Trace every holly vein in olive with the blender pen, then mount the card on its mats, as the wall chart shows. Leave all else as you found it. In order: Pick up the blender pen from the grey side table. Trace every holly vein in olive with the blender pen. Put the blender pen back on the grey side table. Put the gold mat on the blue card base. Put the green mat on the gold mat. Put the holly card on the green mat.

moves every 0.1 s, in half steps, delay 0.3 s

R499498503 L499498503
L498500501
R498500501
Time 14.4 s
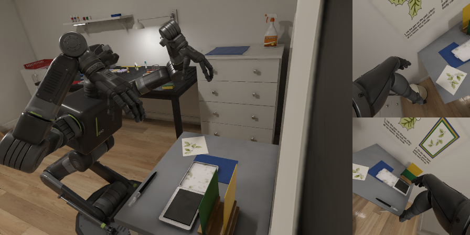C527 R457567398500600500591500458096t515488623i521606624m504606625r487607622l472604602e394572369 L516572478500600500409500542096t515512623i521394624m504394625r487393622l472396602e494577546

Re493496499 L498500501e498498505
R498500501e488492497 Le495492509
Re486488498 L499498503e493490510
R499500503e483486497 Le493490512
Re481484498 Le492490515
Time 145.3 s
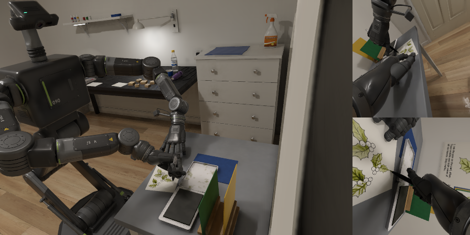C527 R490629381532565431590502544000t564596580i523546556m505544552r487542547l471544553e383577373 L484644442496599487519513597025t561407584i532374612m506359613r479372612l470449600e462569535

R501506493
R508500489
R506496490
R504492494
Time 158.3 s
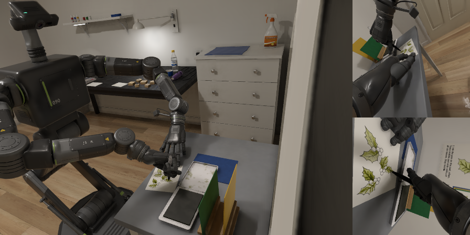C527 R486629383532565431590502544000t564596580i523546556m505544552r487542547l471544552e381577372 L484644442496599487519513597025t561407584i532374612m506359613r479372612l470449600e463569535

R502488499
R502484495
R510472475
R519460453
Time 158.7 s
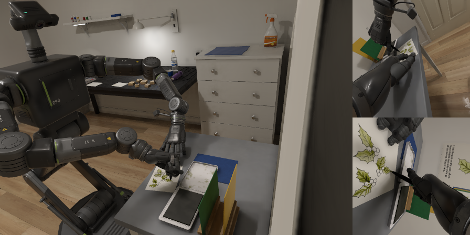C527 R488629383532565431590502544000t564596580i523546556m505544552r487542547l471544552e382576372 L484644442496599487519513597025t561407584i532374612m506359613r479372612l470449600e463569535

R528468432
R531484428
R520496452
hold
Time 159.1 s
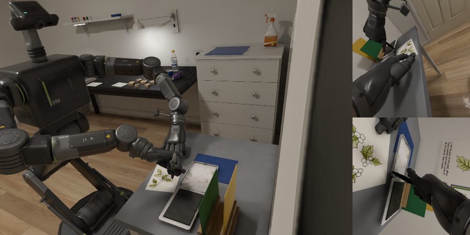C527 R491623377532565431590502544000t564596580i523546556m505544552r487542547l471544552e383573372 L484644442496599487519513597025t561407584i532374612m506359613r479372612l470449600e463569535

hold
hold
hold
hold
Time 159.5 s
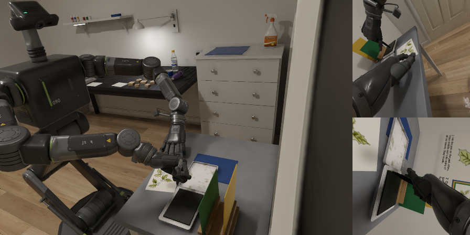C527 R495622369532565431590502544000t564596580i523546556m505544552r487542547l471544552e384571372 L484644442496599487519513597025t561407584i532374612m506359613r479372612l470449600e462569535

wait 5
R511508472
R521516449
R518520455
R507514483
R499508498
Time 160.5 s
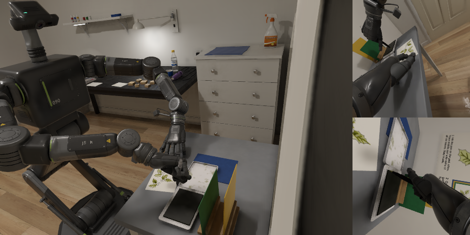C527 R495622367532565431590502544000t564596580i523546556m505544552r487542547l471544552e384572373 L484644442496599487519513597025t561407584i532374612m506359613r479372612l470449600e462569535

hold
R499506498
hold
hold
